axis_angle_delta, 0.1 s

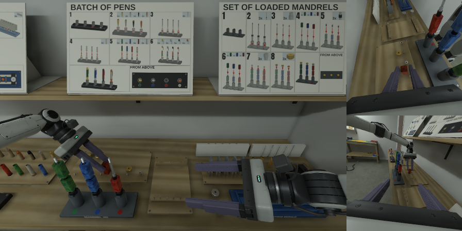R 422 -35 1000, 23 91 -34, 97 -25 0, 100. L 568 316 876, -2 -62 -79, -100 3 0, 33. Base. Head 4 31. Camera 160 7 1367, 85 6 -52, 7 -100 0

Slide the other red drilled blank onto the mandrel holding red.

right position: 0.0 0.0 0.0
left position: 0.0 -0.1 -0.2; rotation: 0.99 -0.12 -0.06 0.2; gripper: 1.3
base: 0.0 0.0 0.0
